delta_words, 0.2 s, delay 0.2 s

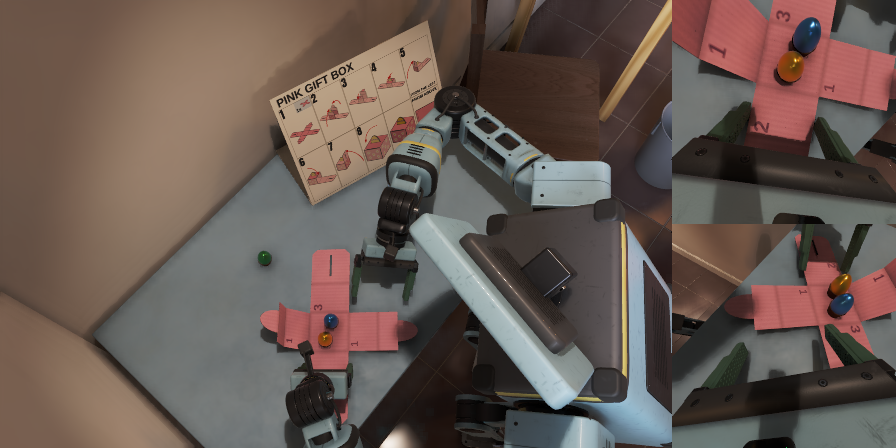R 55 1271 418, -18 70 -70, -97 -23 1, 108. L -65 1301 254, 10 87 47, 99 -10 -3, 89. Base. Camera 1321, -3 91 42, 100 4 0

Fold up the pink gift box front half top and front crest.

R right 1 down 13 near 45 tipaway 0 L left 2 up 3 tipright 6 close 3 B500500500
